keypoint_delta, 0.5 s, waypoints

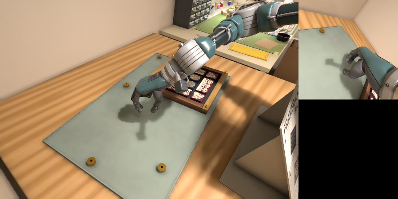R 7 436 449, -4 100 -1, -99 -4 15, 26, tips 15 26 125, 24 67 125, 6 68 126, -10 40 66, -22 39 59. Base. Camera 522, 2 66 75, 100 -3 0

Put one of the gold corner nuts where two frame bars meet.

R355500351505500511495500491t500500500i500500500m500500500r500500500l500500500
